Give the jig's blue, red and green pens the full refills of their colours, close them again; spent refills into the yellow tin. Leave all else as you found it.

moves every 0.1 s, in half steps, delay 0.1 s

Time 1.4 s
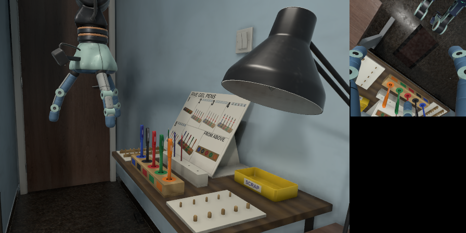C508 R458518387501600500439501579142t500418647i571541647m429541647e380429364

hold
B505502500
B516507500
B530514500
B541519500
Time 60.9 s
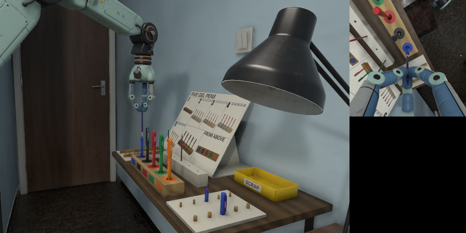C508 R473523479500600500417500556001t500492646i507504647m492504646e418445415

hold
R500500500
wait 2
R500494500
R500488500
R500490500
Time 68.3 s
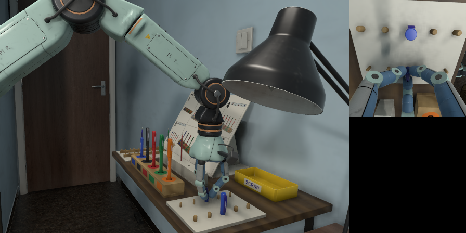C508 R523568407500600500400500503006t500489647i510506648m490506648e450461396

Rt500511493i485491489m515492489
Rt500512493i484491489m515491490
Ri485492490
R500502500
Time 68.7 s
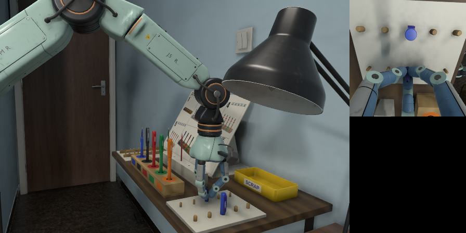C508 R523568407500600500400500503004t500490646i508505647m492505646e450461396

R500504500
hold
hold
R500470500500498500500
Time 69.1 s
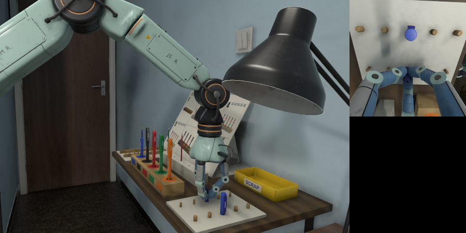C508 R523568407500600500400500503003t500490646i508505647m492505646e450461396

R500434500500496500500
R500402500
R499388503
R494384513498498501500
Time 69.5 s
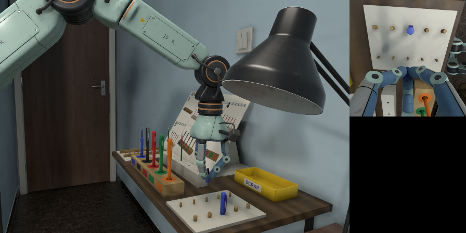C508 R523549407501600500400501502003t500490646i508505647m492505646e443454395

R482392528498494501500
R461418555501486502500
R444450580501480502500t500511494i487490491m513490491
R437476594498478501500
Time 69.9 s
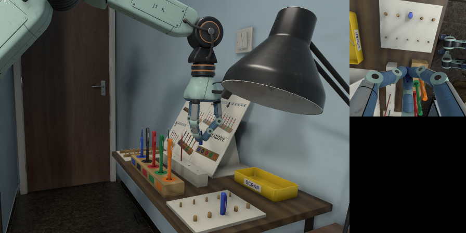C508 R515531419501600500400501492003t500490646i508505646m492505646e434447397

R432494598500476500500
R431502600501476502500
R432502598501476502500
R432502598501474502500
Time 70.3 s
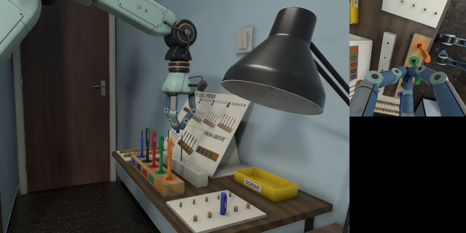C508 R502530438501600499403500476004t500489646i508504646m491505646e428445402

R432504598501474502500
R430504599501474502500
R432502598501476502500
R432502598503476501500
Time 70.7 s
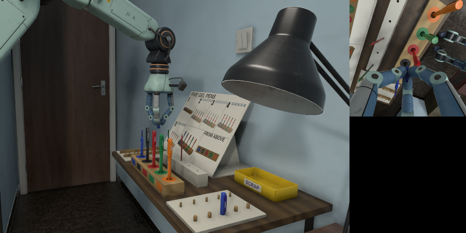C508 R487531460500600499410500457004t500489646i508504646m491505646e422444408

R434502591502478499500
R449502573500484500500
R467502549501490502500
R483502525
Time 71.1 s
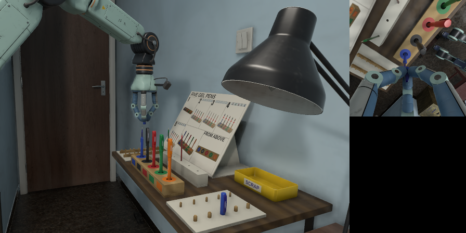C508 R475531478501600499417500445004t500489646i508504646m491505646e420446415

hold
hold
hold
hold
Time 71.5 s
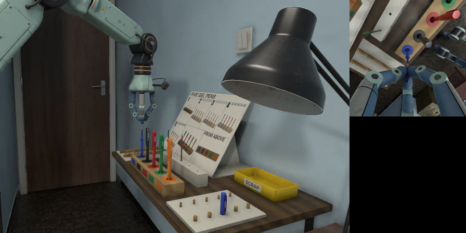C508 R473531480500600500417500444004t500489646i508504646m491505646e419446416

R502504499
R501508497503500501500
R499512498
R500512500501500502500
R502512499501500502500
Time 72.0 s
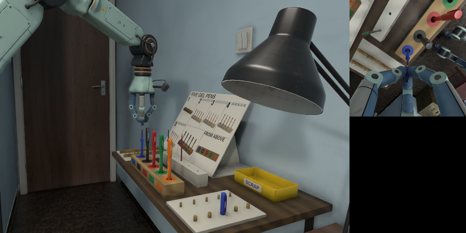C508 R473533479500600501417501444004t500489646i508504646m491505646e419446416

R501510497t500512493i487492491m512490491
R501510497503500501500
R500510500
R500510500
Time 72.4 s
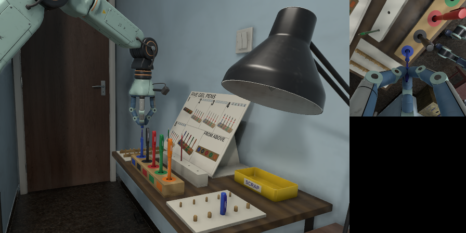C508 R473535479499600502417501444004t500489646i507505646m491504646e420446416

R500512500
R500512500i489491492
R500510500
R500510500
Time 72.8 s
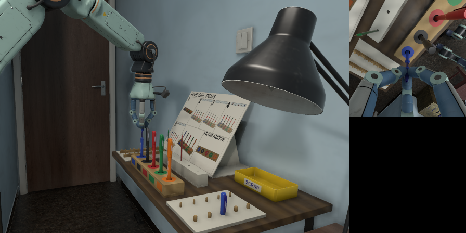C508 R473538479499600502417501444004t500489646i507504646m491504646e420447416

R500510500
R500508500
R500506500
R500508500
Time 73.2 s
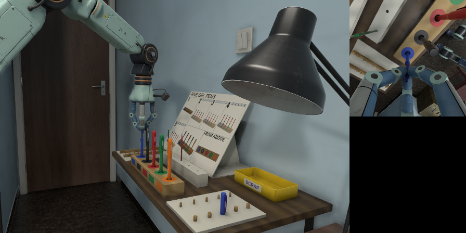C508 R474540479499600503417501444004t500489646i508504646m491504646e421447417

R500510500
R500500500
hold
hold
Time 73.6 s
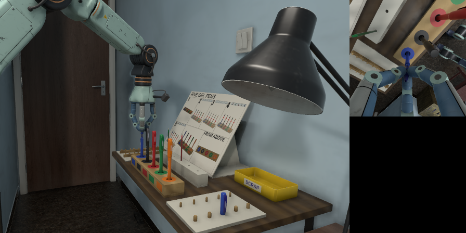C508 R474540479499600503417501444004t500489646i508504646m491504646e421447417

Rt500513493i489492493m511491493
hold
hold
R500480500
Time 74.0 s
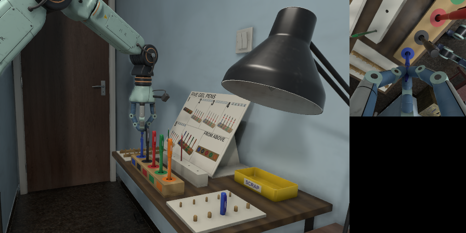C508 R474541479499600503417501444004t500489646i508504646m491504646e421447417

R500462500
R500458500
R500466500
R500480500
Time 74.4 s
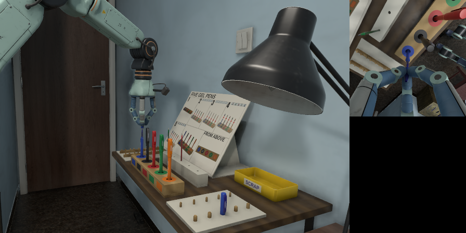C508 R473534479499600503417501444004t500489646i508504646m491504646e420446416

hold
hold
hold
R500504500
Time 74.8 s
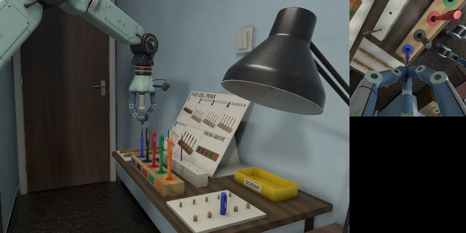C508 R473532479499600503417501444004t500489646i508504646m491504646e419446415

R500508500
R498510501502500499500
R497510499501500497500
R497510499
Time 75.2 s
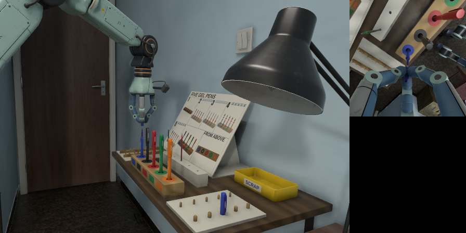C508 R473533479500600503417501444004t500489646i508504646m491504646e419446415

R500512500501500497500t499514492
R500512500501500497500
R498510501501500497500
R497510499501500497500
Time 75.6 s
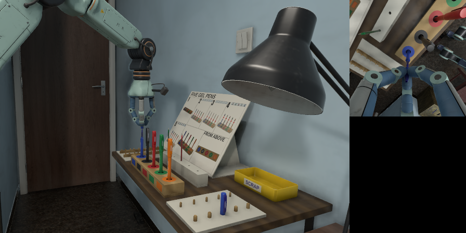C508 R473536479502600503417503444004t500489646i508504646m491504646e419445415

R499510498
R500510500
R500512500
R500512500
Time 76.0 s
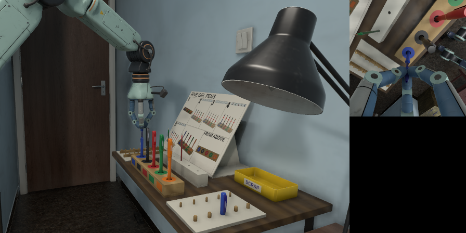C508 R473538479503600503417504444004t500489646i508504646m491504646e419445415

R500512500
R500510500
R500508500
R500506500
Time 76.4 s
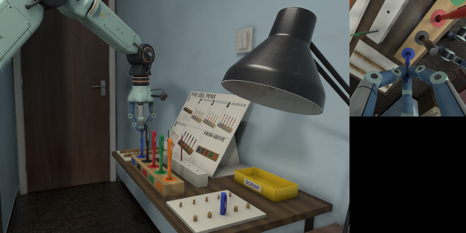C508 R473540479503600503417504444004t500489646i508504646m491504646e419446416

R500506500t499513493i489493494m513491492
R500500500
hold
hold
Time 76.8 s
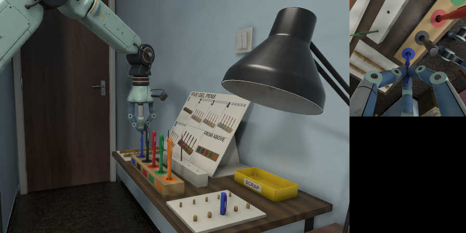C508 R473540479503600504417504444004t500490646i508504646m490504646e419446416

hold
hold
hold
R500480500
R500462500
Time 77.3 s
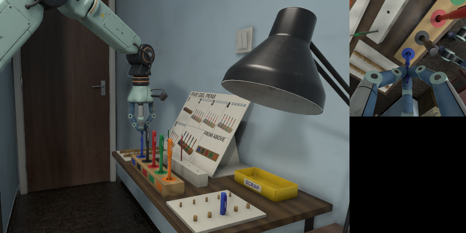C508 R473540479503600503417504444004t500490646i508504647m490504646e419446416

R500458500
R500464500
R500480500
hold
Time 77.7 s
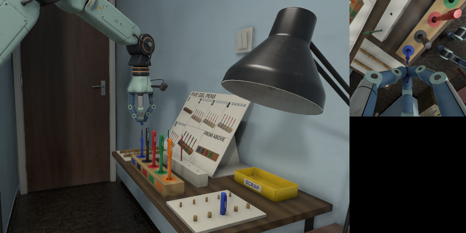C508 R473532479503600504417504444004t500490646i508504647m490504646e418444414

Rt499513493i489492493m514490491
hold
R500502500
R500506500498500501500
R501510502498500504500
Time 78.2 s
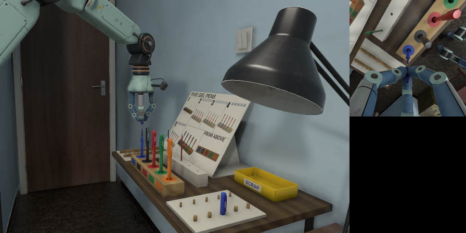C508 R473532479503600503417504444004t500490646i508504647m490504646e418444414

R501510502498500504500
R500510500498500504500t499512494
R500510500499500506500t499512494
R503512501499500506500t499513494
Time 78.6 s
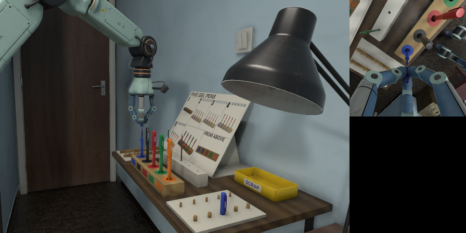C508 R473534479499600502417500444004t500489646i508504647m491504646e419446416

R503512501498500504500t499513493m514491491
R500512500498500504500
R500510500
R500510500
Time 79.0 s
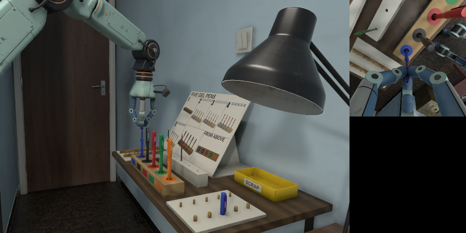C508 R473537479496600500417497444004t500490646i508504647m491504646e421448417

R500512500
R500512500
R500512500t499512493m514490490
R500510500
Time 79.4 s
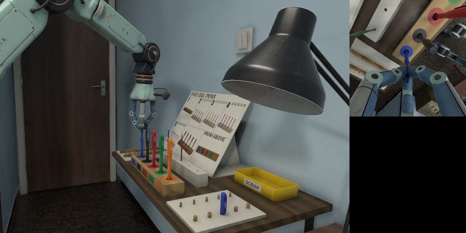C508 R473539479496600500417497444004t500490646i508504647m491504646e422448418

R500508500t499512493i489493493
R500506500t499512494
R500506500t499512493m514491491
R500500500t499512493
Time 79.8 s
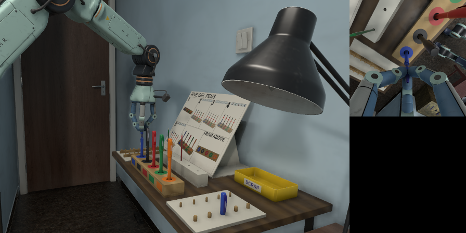C508 R473540479496600500417497444004t500490646i508505646m491504646e422449418

Rt499512493
Rt499512494
Rt499512494
Rt499512494
